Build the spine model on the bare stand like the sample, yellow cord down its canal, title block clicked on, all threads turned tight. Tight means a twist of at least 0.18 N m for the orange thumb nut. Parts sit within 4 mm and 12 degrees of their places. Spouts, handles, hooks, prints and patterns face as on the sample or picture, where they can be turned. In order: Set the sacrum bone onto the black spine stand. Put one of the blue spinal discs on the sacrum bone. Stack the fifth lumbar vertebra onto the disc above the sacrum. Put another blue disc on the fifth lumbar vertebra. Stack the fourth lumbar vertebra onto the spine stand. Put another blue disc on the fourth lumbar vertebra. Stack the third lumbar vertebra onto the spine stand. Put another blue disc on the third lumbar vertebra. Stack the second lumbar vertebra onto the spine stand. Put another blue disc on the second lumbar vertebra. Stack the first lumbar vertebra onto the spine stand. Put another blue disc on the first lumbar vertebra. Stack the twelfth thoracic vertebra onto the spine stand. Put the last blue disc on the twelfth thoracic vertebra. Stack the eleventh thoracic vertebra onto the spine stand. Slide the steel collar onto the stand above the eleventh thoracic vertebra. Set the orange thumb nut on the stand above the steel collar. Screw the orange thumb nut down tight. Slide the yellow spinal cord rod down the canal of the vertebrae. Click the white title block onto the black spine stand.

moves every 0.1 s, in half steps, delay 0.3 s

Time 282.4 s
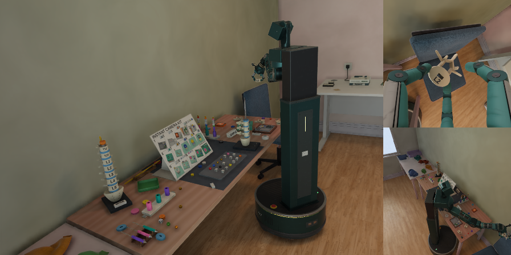C519 R645631934506584555600491502061t500455653i543525653m482510654e654611844

hold
hold
R500496500
R498484499e500482500
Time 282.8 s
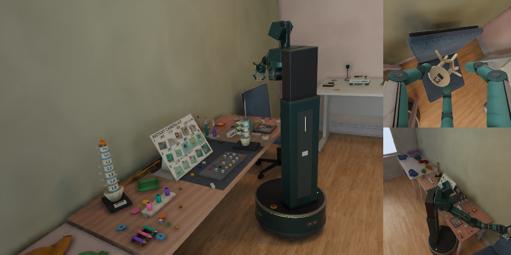C519 R647630935506583555600492502061t500455653i543525653m482510654e655609845

R498468499e500466503
R500454500e500452500
R501446498e500446503
R501438498e500442503
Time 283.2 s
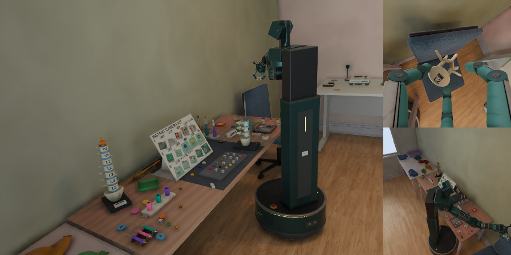C519 R647628935506583555600492502061t500455653i543525653m482510654e655608845

R500444500e502446501
R500452500e500450500
R500456500e500452500
R500452500e500452500
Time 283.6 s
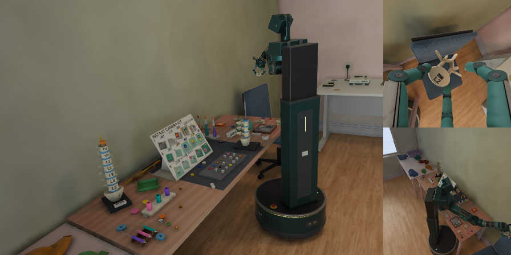C519 R647616935506583555600492502061t500455653i543525653m482510654e655597845

R500456500e500454500
R498468499e498464499
R498486499
hold
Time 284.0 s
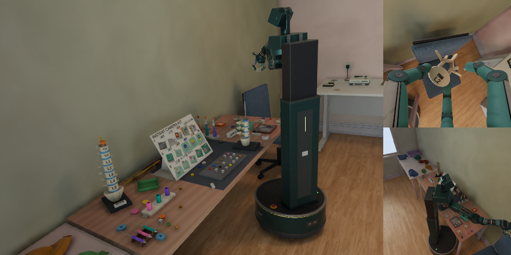C519 R647606935506583555600492502061t500455653i543525653m482510654e655587845

hold
hold
hold
hold
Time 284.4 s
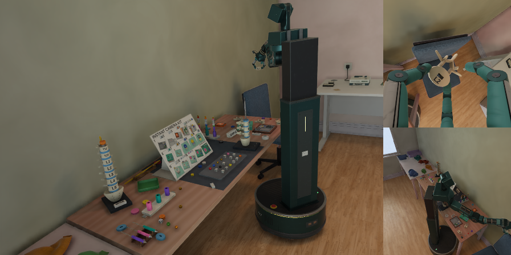C519 R647604935506583555600492502061t500455653i543525653m482510654e655583844

B498500503
B493500510
B487500519
R501496496 B482500527
R499494494500498500500 B476499535
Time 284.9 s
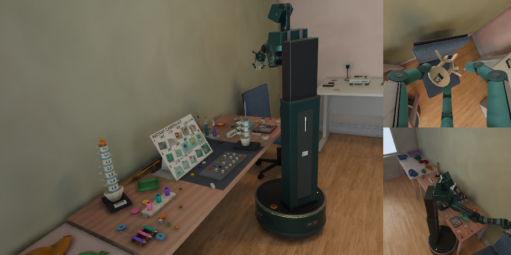C519 R646604935505583555600492503061t500455653i543525653m482510654e655583844

R498496496 B471499544
R497498497 B466498551
B462498556
B458498561
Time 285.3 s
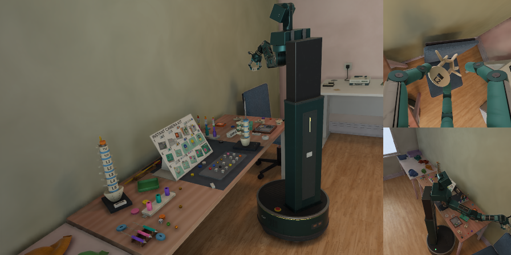C519 R633604926500583555599492512061t500455653i543525653m482510654e650582838

R500498497 B454497566
B451497573
B448496578
B445496580
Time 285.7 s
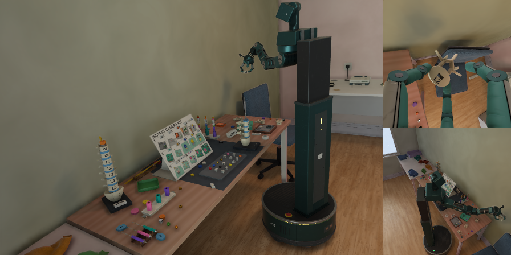C519 R609604905491583554596492528061t500455653i543525653m482510654e641582822

B443495583
R502498499 B442495585
B442495586
B441495585
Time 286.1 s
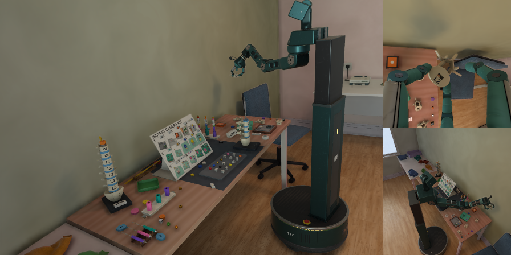C519 R582604871479583551587492549061t500455653i543525653m482510654e633582798

B441495586
B442495585
B443495582
B445495579
